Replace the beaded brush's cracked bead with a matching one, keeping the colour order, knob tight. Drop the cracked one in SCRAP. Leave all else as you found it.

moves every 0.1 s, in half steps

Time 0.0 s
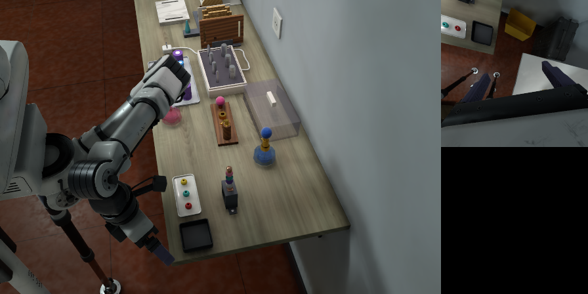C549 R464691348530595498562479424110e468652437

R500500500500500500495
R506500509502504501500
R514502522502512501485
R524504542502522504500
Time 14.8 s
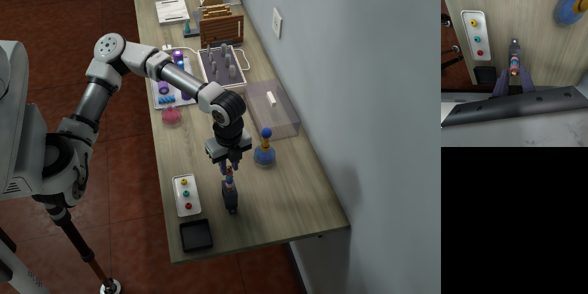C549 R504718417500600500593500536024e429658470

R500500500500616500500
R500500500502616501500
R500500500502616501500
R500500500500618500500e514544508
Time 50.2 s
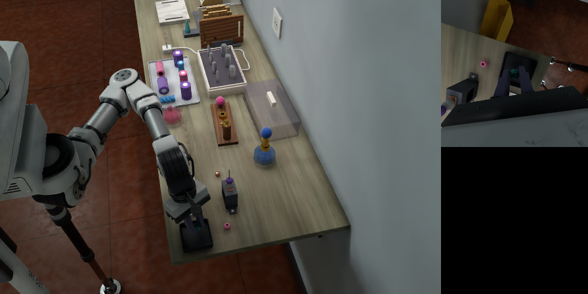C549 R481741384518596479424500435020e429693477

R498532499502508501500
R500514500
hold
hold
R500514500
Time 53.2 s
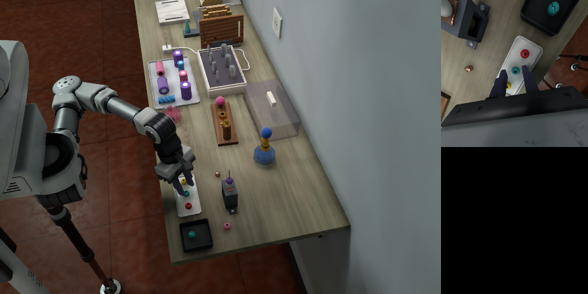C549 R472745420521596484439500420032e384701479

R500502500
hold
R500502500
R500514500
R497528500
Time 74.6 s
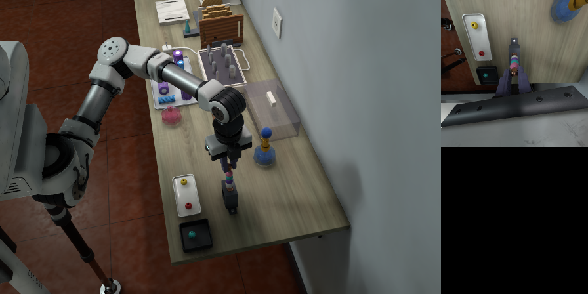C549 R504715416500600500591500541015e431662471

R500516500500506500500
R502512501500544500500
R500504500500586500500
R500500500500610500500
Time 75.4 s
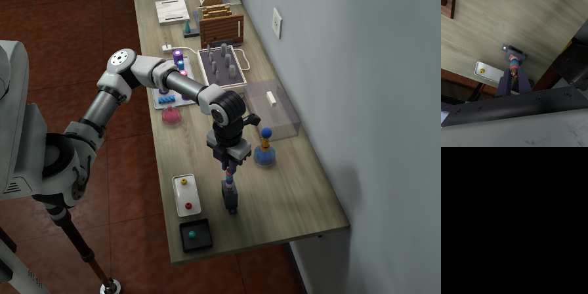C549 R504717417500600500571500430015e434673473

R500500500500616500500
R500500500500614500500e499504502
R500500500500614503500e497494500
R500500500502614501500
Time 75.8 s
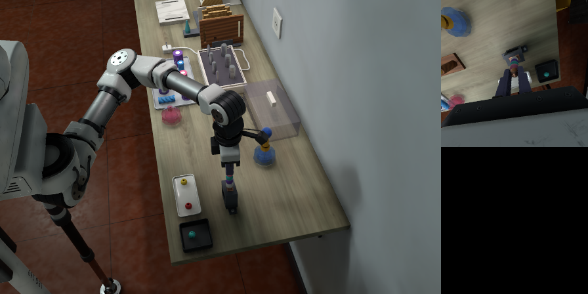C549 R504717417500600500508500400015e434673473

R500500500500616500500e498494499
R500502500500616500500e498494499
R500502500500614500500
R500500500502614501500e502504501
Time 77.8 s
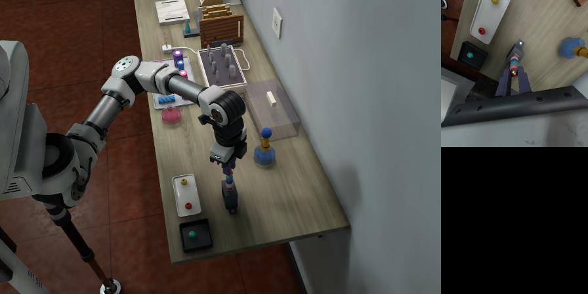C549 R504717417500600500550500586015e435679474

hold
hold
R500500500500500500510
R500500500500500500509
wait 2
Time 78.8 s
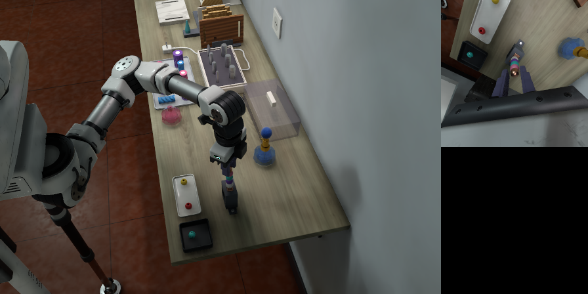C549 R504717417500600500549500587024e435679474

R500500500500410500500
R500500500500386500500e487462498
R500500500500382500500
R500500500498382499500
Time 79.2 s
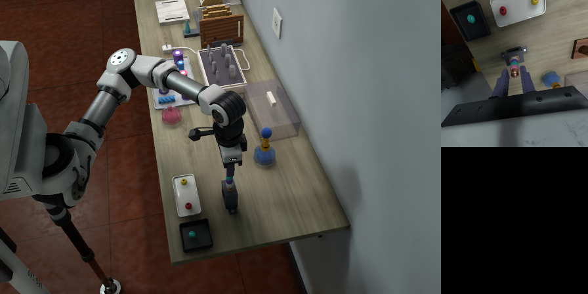C549 R504717417500600500471500596024e434672473

R500500500498382499500
R500500500498382499500
R500500500500382500500
R500500500500380500500
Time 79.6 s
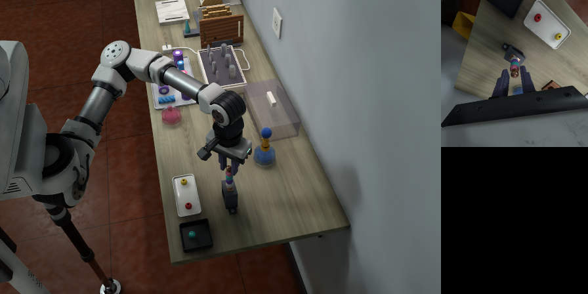C549 R504718417500600500410500543024e431665472

R500500500500380500500e495482497
R500500500500382497500e497490498
R500500500500382497500e499502502
R500500500500382500500e500500500
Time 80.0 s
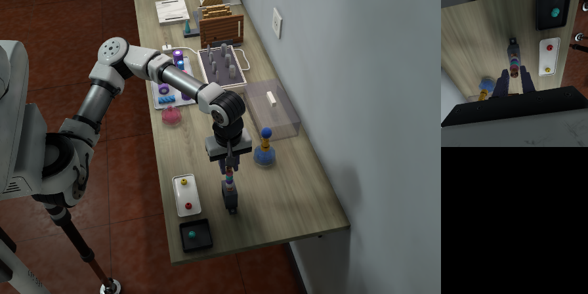C549 R504717417500600500404500471024e430662471

R500500500498382499500e500496497
R500500500500382500500e500500500
R500500500500380500500e500500500
R500500500498380499500e500508503
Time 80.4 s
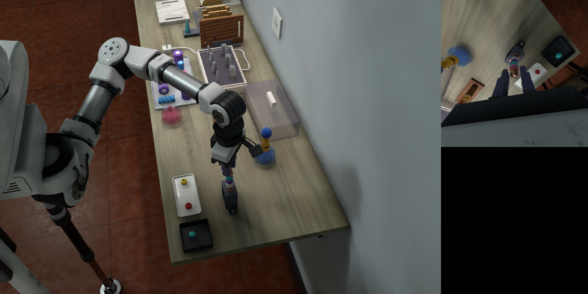C549 R504718417499600500467500406024e431662471

R500500500500382497500
R500500500501382498500e502504501
R500500500500382500500
R500500500498382499500e502506501
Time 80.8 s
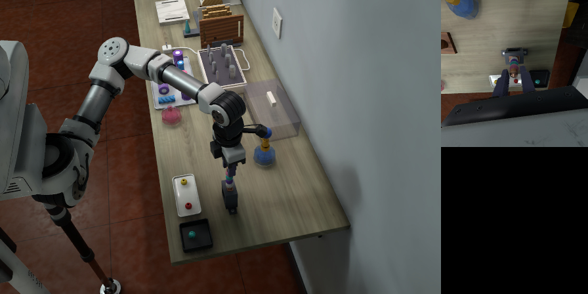C549 R504718417500600500547500412024e431662471

R500498500500380500500e500500500
R500500500500380500500e503510502
R500502500500382500500e502502501
R500500500498382499500e498496499
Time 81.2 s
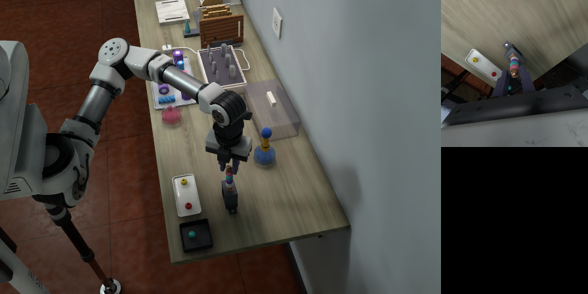C549 R504717417500600500597500476024e431663471

R500500500500388500500e502502501
R500500500500428500500
R500500500500470500500
R500500500
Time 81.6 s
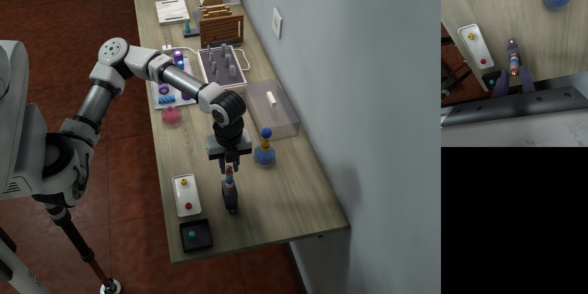C549 R504717417500600500598500519024e431662471

R500500500500500500488
hold
hold
hold
R500500500500508500500
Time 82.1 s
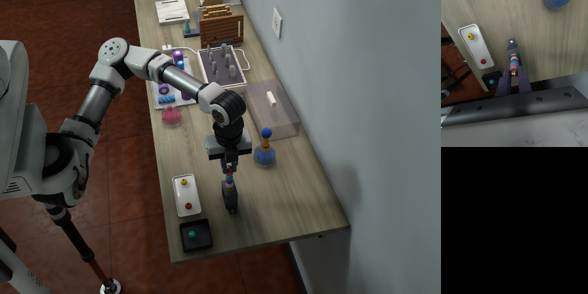C549 R504717417500600500598500519016e431662471

R500500500500546500500e507522505
R500500500500590500495
R500500500500614500500
R500500500502618501500
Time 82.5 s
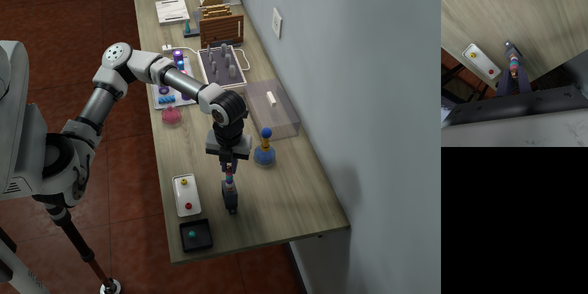C549 R504717417500600500597500478015e432668472

R500500500500618500500
R500500500500618500500
R500500500500618500500e502508501
R500500500502620501500
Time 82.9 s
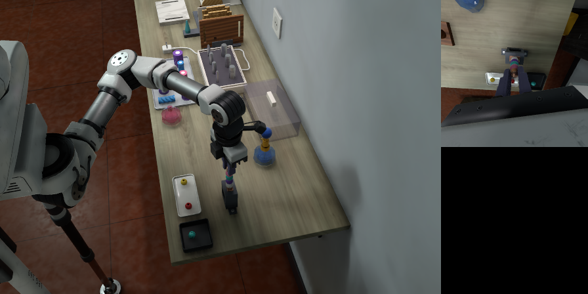C549 R504718417500600500540500408015e434673473

R500500500502620501500e500498500
R500500500500618500500e498494499
R500500500500618500500
R500500500500618500500e498496499
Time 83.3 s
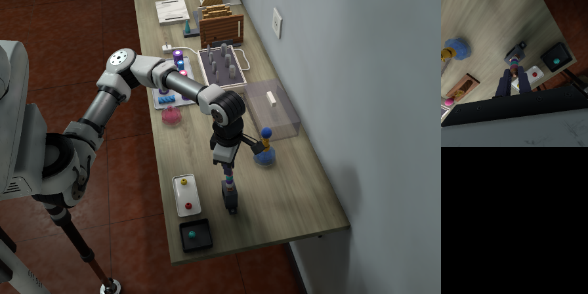C549 R504718417500600500469500405015e433673473

R500500500502620501500
R500500500502618501500e503502500
R500500500502618501500e502492497
R500500500500618503500
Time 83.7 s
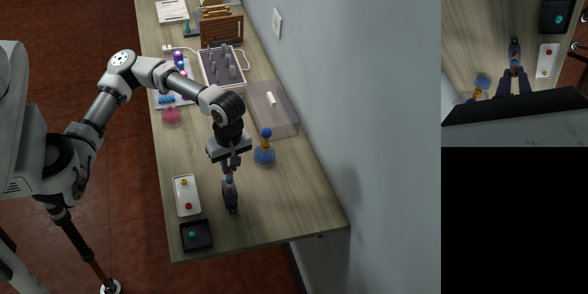C549 R504718417500600500405500469015e434673473

R500500500500620500500e502508501
R500500500500620500500e497498500
R500500500500618500500
R500500500502618501500e501496498
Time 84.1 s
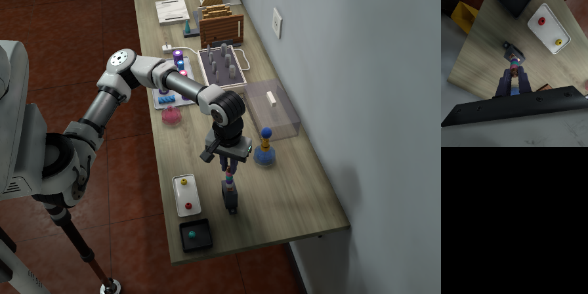C549 R504718417500600500413500550015e434674473

R500500500502620501500e498492499
R500500500502620501500
R500500500502618501500e497496500
R500500500500618503500e501496498
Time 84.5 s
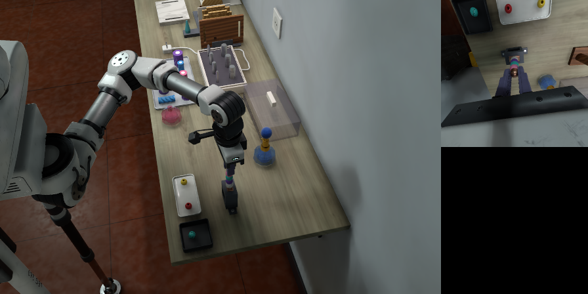C549 R504718417500600500470500595015e434673473

R500500500502618501500
R500500500500612500500
R500500500500572500500
R500500500500530500500
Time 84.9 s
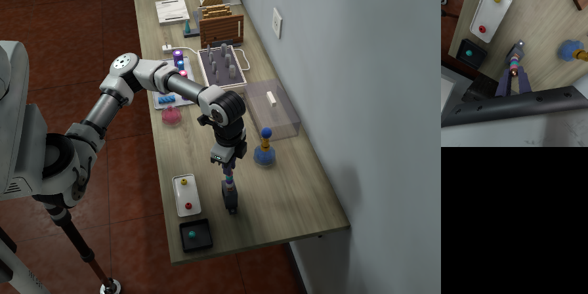C549 R504718417500600500549500587015e435677473

hold
hold
R500500500500498500510
R500500500500498500509
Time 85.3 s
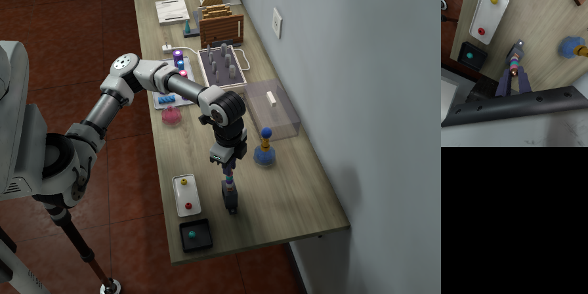C549 R504718417500600500551500586015e435677473

R500500500500500500500
hold
hold
hold
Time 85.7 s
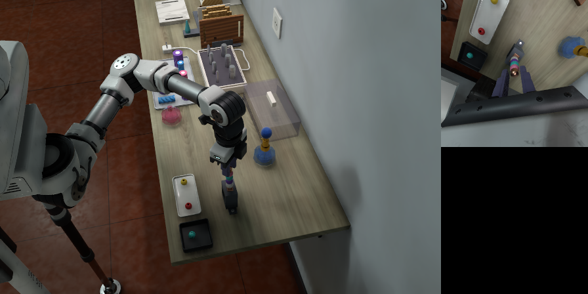C549 R504718417500600500551500586024e435677473

R500500500500492500500
R500500500500454500500
R500500500500410500500
R500500500498386499500
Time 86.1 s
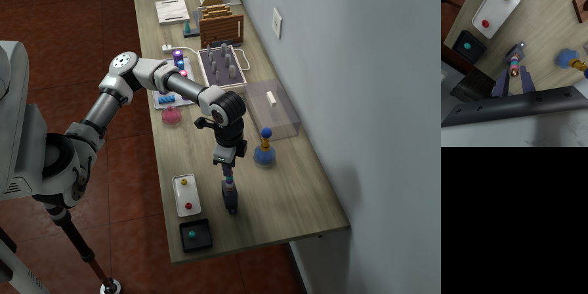C549 R504718417500600500522500597024e434675473

R500500500498382499500e486460495
R500500500498382499500
R500500500500382500500
R500500500500382500500
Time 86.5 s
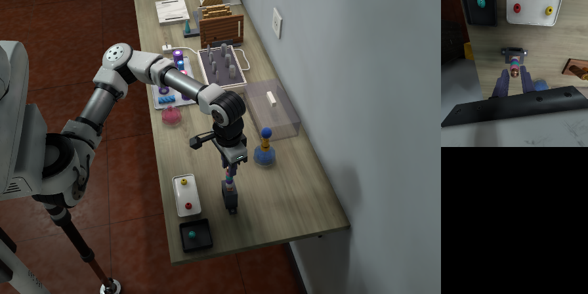C549 R504718417500600500443500582024e432667472

R500500500500382500500
R500498500498382499500e494486498
R500498500498380499500e496492499
R500500500498380499500e499502502
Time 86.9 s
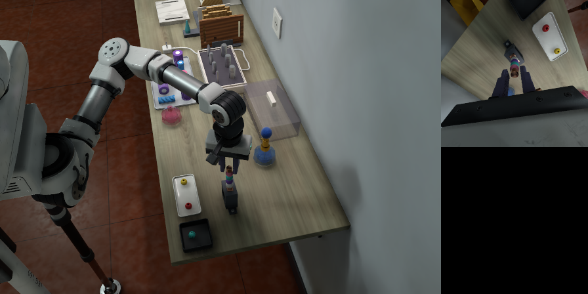C549 R504717417500600500403500523024e431662471

R500500500500382500500e498496499
R500500500500382500500e500508503
R500500500501382498500e502504501
R500500500501382498500e501498498
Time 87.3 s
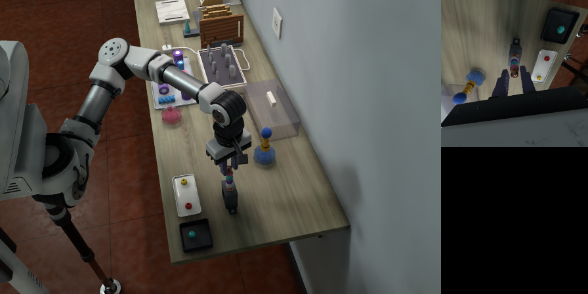C549 R504718417500600500424500435024e431663471

R500500500500382500500e500500500
R500500500498380499500
R500500500498380499500e499504502
R500500500501382498500e499500502
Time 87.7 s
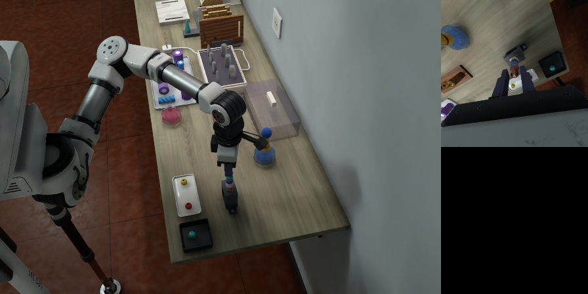C549 R504718417500600500487500401024e430661471

R500502500500382500500e505514503
R500500500500382500500e500498500
R500500500498380499500e499502502
R500498500501380498500e498496499
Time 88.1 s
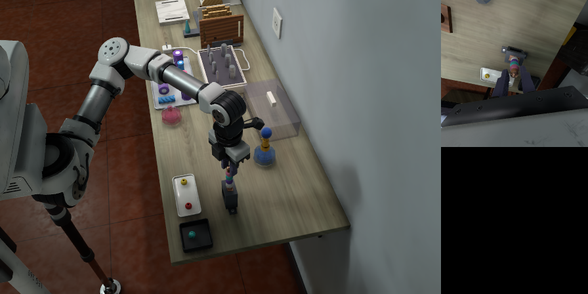C549 R504718417500600500572500431024e431662471

R500500500500382500500e498496499
R500500500500382500500e500500500
R500500500500388500500
R498500499500428500500e497492498
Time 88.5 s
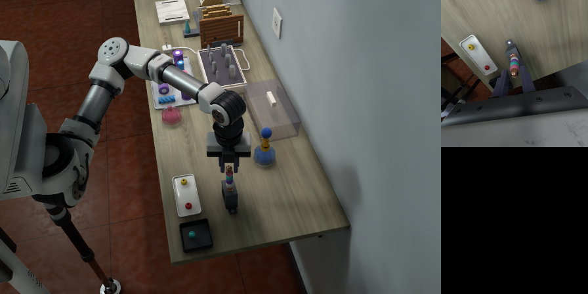C549 R504718417500600500600500506024e430661471

R500500500500470500500
hold
R500500500500500500488
hold
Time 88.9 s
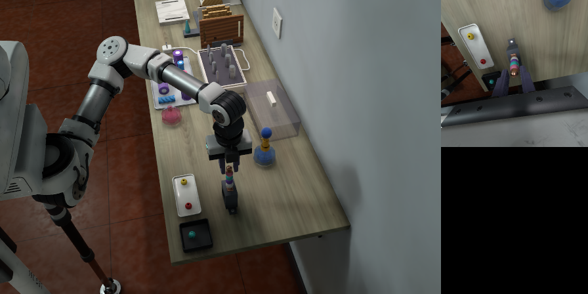C549 R504718417500600500598500519024e430661470

R500500500
hold
R500500500500508500495
R500500500500548500500
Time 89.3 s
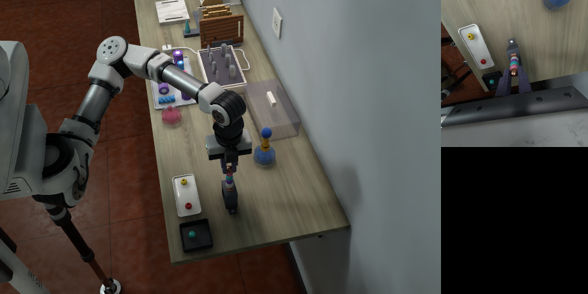C549 R504718417500600500598500517015e430661470

R500500500500590500500
R500500500500614500500
R500500500500618500500
R500500500500618500500
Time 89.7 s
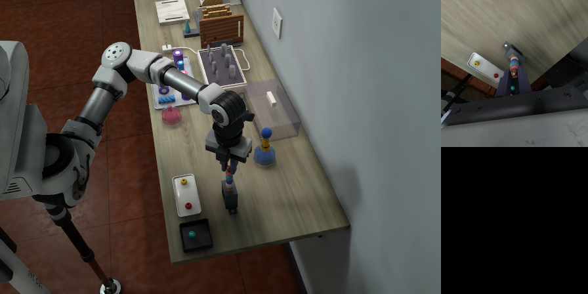C549 R504718417500600500586500449015e432667472

R500500500500618500500e513540506
R500500500500618500500
R500500500500618500500e503504500
R500500500502618501500
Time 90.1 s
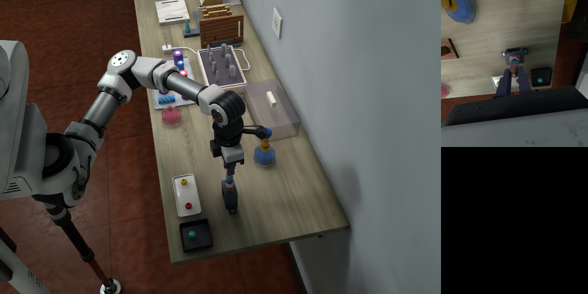C549 R504718417500600500520500402015e433673473

R500500500502618501500e502506501
R500500500500620500500e500502500
R500500500500620500500
R500500500500618500500e498494499
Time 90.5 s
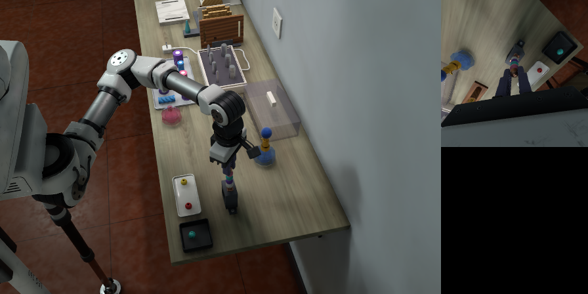C549 R504718417500600500441500420015e433674473

R501500498502618501500e502492497
R500500500502618501500
R500500500502620501500e501496498
R500500500499620502500e497496500
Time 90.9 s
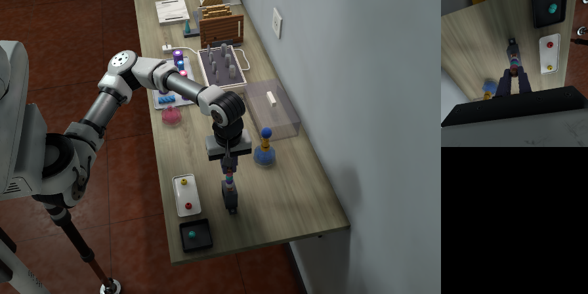C549 R504718416500600500400500490015e434674473

R500500500499618502500e500500500
R500500500500618500500e498496499
R500500500502618501500
R500500500502620501500e504508501
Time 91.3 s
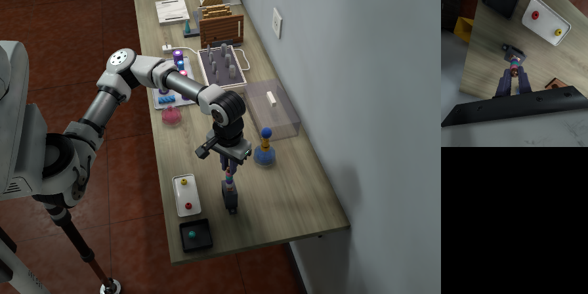C549 R504718417500600500426500567015e434673473

R500500500502620501500e500498500
R500500500500618500500
R500500500500618500500
R500500500500618500500e509526501
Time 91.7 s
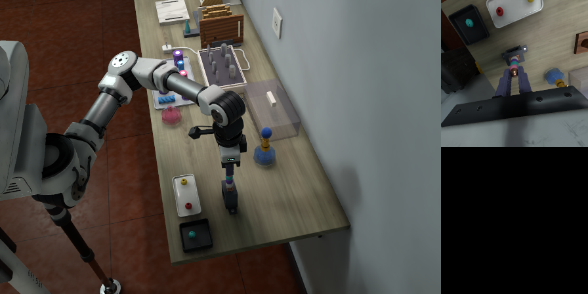C549 R504718416500600500500500600015e434676473

R500500500502612501500
R500500500502572501500
R500500500500530500500
hold
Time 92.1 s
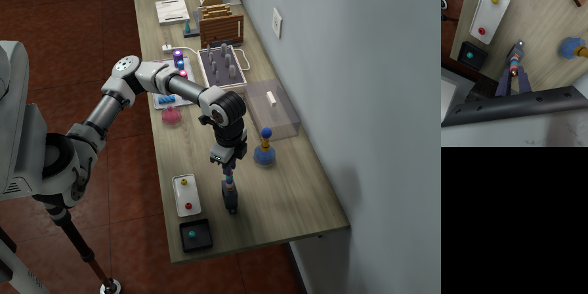C549 R504718416500600500550500586015e436679473

hold
R500500500500500500510
R500500500500500500509
hold
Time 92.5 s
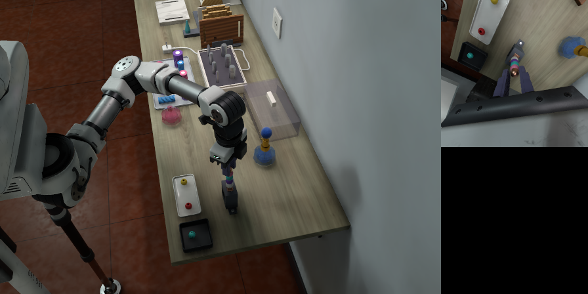C549 R504718417500600500551500586025e435679474

hold
R500500500500492500500
R500500500500454500500
R500500500500410500500
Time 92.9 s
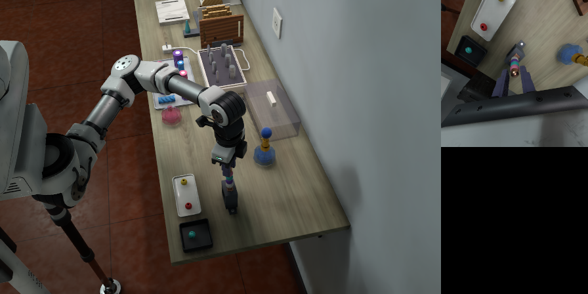C549 R504718416500600500541500591024e435678474

R500500500500386500500
R500500500500382500500
R500500500498382499500
R500500500500382497500
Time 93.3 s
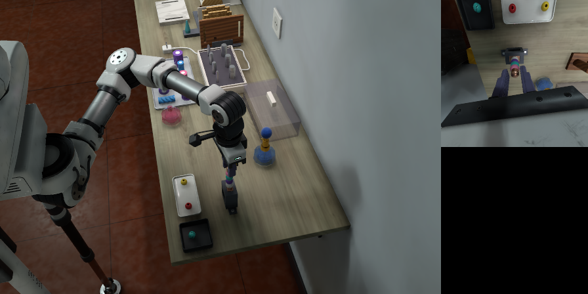C549 R504718417500600500452500588024e433672473

R499500502500382500500
R500500500500380500500
R500500500498380499500
R500500500498382499500
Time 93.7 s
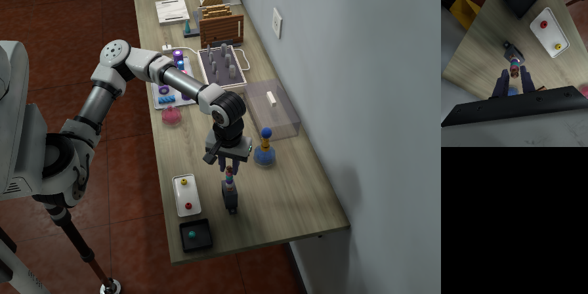C549 R504718417500600500403500523024e431664471

R500498500498382499500e495486497
R500500500500382500500e500498500
R500500500500382500500e503508502
R500500500500382500500
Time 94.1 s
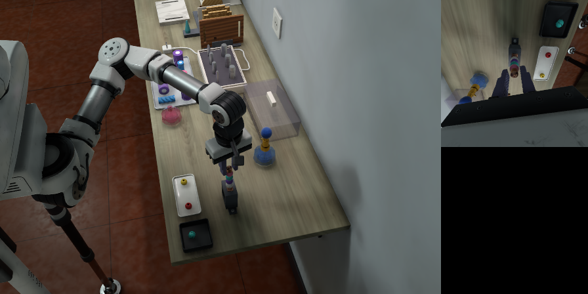C549 R504718417500600500418500443024e431662471

R500500500500380497500e500504500
R500500500501380498500e500500500
R500500500498382499500e502506501
R500500500498382499500e501498498
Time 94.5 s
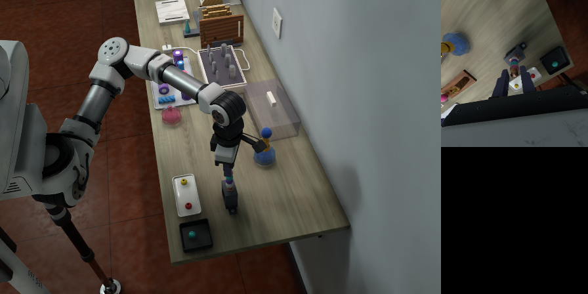C549 R504718417500600500487500401024e431662471

R500500500498382499500e502506501
R500500500500382500500e503502500
R500500500500380500500e501496498
R500500500500380500500e499502502
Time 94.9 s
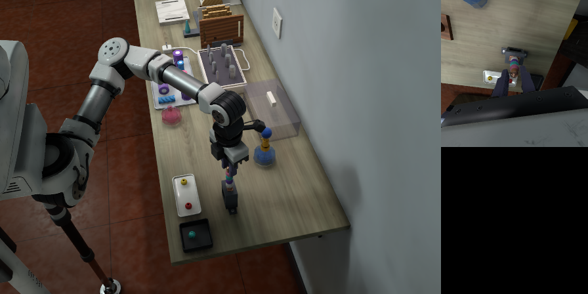C549 R504718417500600500556500417024e431662471

R500500500500382500500
R500500500500382500500e502504501
R500500500501382498500e500498500
R500500500501388498500
